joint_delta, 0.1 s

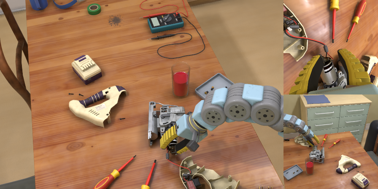R joints 35 15 0 17 14 -27 68, 765 -379 62, 56 -11 -82, 80 -17 57, 37. Torso joints 286. Camera 930 252 1084, -9 -64 -76, -97 23 -7

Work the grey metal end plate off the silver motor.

R499501500497499502499499
